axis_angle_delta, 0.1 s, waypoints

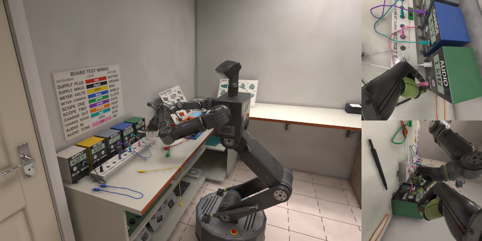R 600 39 117, 80 40 -44, -34 92 20, 0, tips 14 39 123, 19 49 125, 6 44 68, -10 41 61, -22 40 55. L 611 120 78, 72 -34 -60, 11 -81 58, 0, tips 14 -37 125, 16 -59 126, 7 -45 63, -10 -43 56, -22 -42 51. Base. Camera -326 1400 665, 43 -84 -32, -89 -45 -2

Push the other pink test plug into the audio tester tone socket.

right position: 0.0 0.0 0.0; thumb: 0.0 0.3 -0.1; index: 0.0 0.2 0.0; middle: 0.0 0.0 0.0; ring: 0.0 0.0 0.0; little: 0.0 0.0 0.1
left position: 0.3 0.0 0.1; gripper: 0.0; thumb: 0.1 -1.2 -0.4; index: 0.2 1.3 -0.4; middle: 0.0 0.1 0.0; ring: 0.0 0.0 0.0; little: 0.1 0.1 0.0
base: 0.0 0.0 0.0
